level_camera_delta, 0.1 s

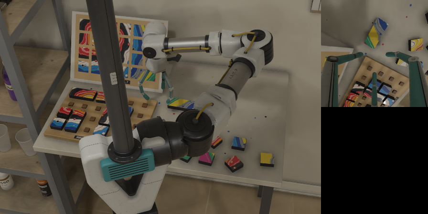R -78 1274 1360, 0 100 0, -29 0 -96, 81, tips 0 -47 199, 41 24 199, -41 23 199. Base. Camera 1356, -4 70 71, 100 6 0

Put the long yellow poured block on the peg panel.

R566509504500500499501t500500500i501500500m499500500
